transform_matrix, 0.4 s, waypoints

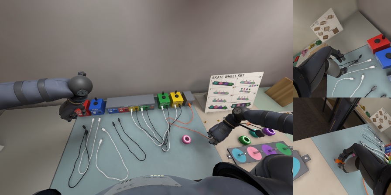R 256 -436 55, -4 -3 -100, -45 90 -1, 7, tips 15 35 124, 24 56 126, 6 58 125, -10 41 58, -21 41 53. L 420 299 244, 5 1 -100, 17 -99 0, 24, tips 15 -27 124, 23 -66 125, 6 -67 125, -10 -40 66, -21 -39 60. Base. Head -7 50. Camera 127 -10 680, 64 -8 -77, -12 -99 0
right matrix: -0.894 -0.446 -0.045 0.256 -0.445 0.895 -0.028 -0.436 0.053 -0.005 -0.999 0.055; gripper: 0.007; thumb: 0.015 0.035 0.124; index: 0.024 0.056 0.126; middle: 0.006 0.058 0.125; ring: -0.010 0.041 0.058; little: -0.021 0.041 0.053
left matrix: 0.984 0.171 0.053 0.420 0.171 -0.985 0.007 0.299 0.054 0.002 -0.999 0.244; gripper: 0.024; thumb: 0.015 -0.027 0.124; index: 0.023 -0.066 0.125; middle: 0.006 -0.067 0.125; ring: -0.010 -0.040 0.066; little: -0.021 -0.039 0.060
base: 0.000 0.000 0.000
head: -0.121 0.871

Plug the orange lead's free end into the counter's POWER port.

right matrix: -0.755 -0.654 -0.043 0.283 -0.652 0.757 -0.045 -0.423 0.062 -0.007 -0.998 0.125; gripper: 0.000; thumb: 0.017 0.050 0.119; index: 0.022 0.046 0.123; middle: 0.005 0.051 0.122; ring: -0.010 0.042 0.056; little: -0.021 0.042 0.051
left matrix: 0.984 0.171 0.054 0.420 0.171 -0.985 0.007 0.300 0.054 0.002 -0.999 0.244; gripper: 0.025; index: 0.024 -0.067 0.125; little: -0.021 -0.038 0.060
